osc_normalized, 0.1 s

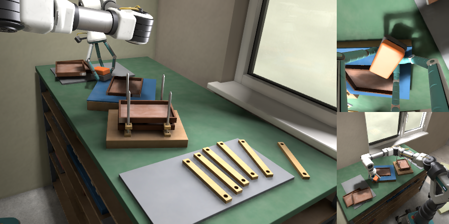R 490 -424 858, -19 -21 -96, 73 -68 1, 35, tips 0 -43 199, 5 13 194, -5 14 194. Base. Camera -731 -481 1290, 88 -17 -44, -15 -98 8

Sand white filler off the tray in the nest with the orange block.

[-0.059, -0.009, -0.011, 0.000, 0.000, 0.000, 0.77, 0.000, 0.000, 0.000, 0.000, 0.000, 0.000, 0.000, 0.000, 0.000, 0.000, 0.000, 0.000]
